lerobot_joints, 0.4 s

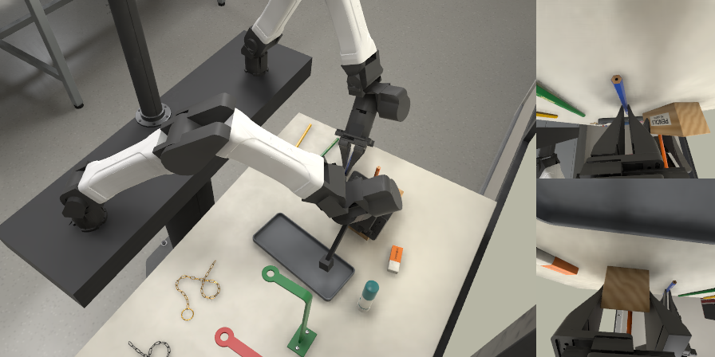R joints 29 56 69 20 55 -41, 524 48 28, 12 73 -67, -99 15 -1, 60. L joints 7 29 121 12 46 -64, 423 162 13, 14 -72 -68, 98 19 0, 7. Camera 636 -504 829, -34 52 -78, 83 56 1
{"right_j1.pos": 29.4, "right_j2.pos": 55.8, "right_j3.pos": 69.4, "right_j4.pos": 20.5, "right_j5.pos": 54.5, "right_j6.pos": -41.3, "right_grip.pos": 80, "left_j1.pos": 7.3, "left_j2.pos": 28.9, "left_j3.pos": 120.6, "left_j4.pos": 11.7, "left_j5.pos": 45.7, "left_j6.pos": -64.3, "left_grip.pos": 9}

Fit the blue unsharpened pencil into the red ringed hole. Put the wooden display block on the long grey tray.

{"right_j1.pos": 29.3, "right_j2.pos": 52.0, "right_j3.pos": 73.8, "right_j4.pos": 23.0, "right_j5.pos": 54.5, "right_j6.pos": -42.0, "right_grip.pos": 66, "left_j1.pos": 7.5, "left_j2.pos": 25.7, "left_j3.pos": 118.4, "left_j4.pos": 18.5, "left_j5.pos": 45.7, "left_j6.pos": -64.3, "left_grip.pos": 0}
